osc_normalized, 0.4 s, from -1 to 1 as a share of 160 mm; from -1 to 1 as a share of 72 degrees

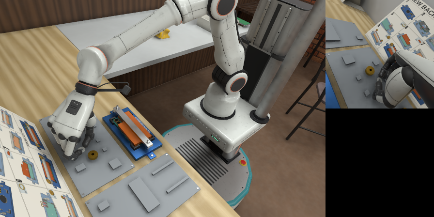R 703 -64 1, 5 2 -100, 87 50 5, 4, tips 24 47 154, 26 83 156, 9 61 96, -14 57 86, -30 57 78. Base. Camera 837 396 616, -53 -52 -67, -77 63 12

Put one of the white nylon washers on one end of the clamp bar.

[0.004, 0.002, 0.082, 0.000, 0.000, 0.000, 1.00, 0.000, 0.000, 0.000, 0.000, 0.000, 0.000, 0.000, 0.007, -0.021, -0.005, 0.004, -0.018, -0.003, 0.008, -0.025, 0.000, 0.000, 0.000]
